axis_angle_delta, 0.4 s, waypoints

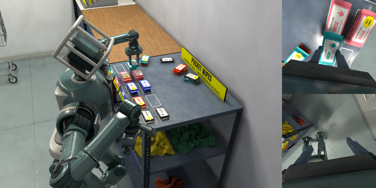R 278 -333 249, -1 0 -100, -9 -100 0, 110. L 212 679 70, 1 -1 -100, -90 -43 -1, 44. Base. Camera 355 -1083 1065, -4 81 -58, 100 6 1

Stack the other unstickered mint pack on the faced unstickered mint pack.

right rotation: -0.63 -0.32 0.71 0.1
left position: -2.4 5.9 -0.3; rotation: 0.17 0.04 -0.98 2.7; gripper: 4.3
base: 0.0 0.0 0.0
